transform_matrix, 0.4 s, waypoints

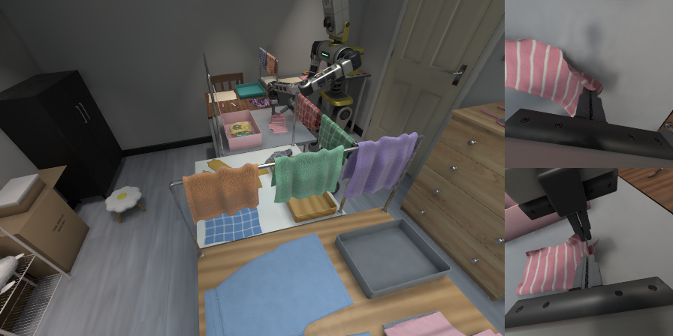R 392 -44 853, 80 -11 -59, -15 -99 -2, 2. L 459 -54 852, -3 1 -100, -6 -100 0, 2. Base. Camera 901 1453 1583, -12 -76 -64, -98 21 -6
right matrix: 0.581 -0.151 0.800 0.392 -0.109 -0.988 -0.108 -0.044 0.807 -0.025 -0.590 0.853; gripper: 0.002
left matrix: 0.998 -0.063 -0.026 0.459 -0.063 -0.998 0.006 -0.054 -0.026 -0.004 -1.000 0.852; gripper: 0.002
base: 0.000 0.000 0.000

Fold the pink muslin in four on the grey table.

right matrix: 0.604 -0.151 0.783 0.397 -0.089 -0.989 -0.122 -0.009 0.792 0.004 -0.610 0.877; gripper: 0.003
left matrix: 0.995 -0.097 -0.036 0.464 -0.098 -0.994 -0.048 -0.019 -0.031 0.051 -0.998 0.875; gripper: 0.003
